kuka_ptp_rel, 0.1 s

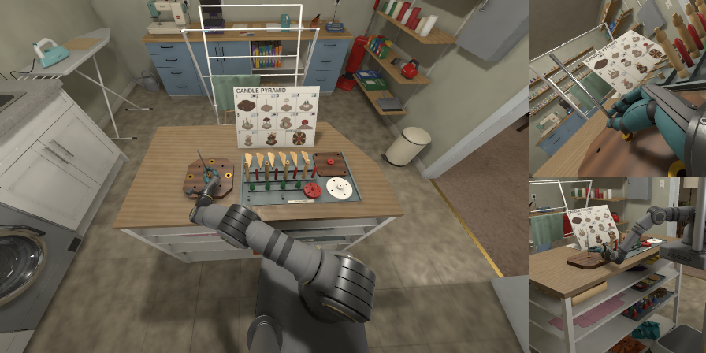R joints -69 78 -5 63 75 -70 51, 466 481 74, 78 63 -6, 63 -78 2, 3, tips 12 31 105, 20 46 105, 5 46 105. Torso joints 587. Base. Camera 11 168 709, 58 6 -81, 11 -99 0

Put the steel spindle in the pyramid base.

GRIP(2.0)
SET_thumb({thumb_x 0.0, thumb_y -2.0, thumb_z 0.5})
SET_index({index_x 0.0, index_y 1.0, index_z 0.5})
SET_middle({middle_x 0.0, middle_y 1.0, middle_z 0.5})
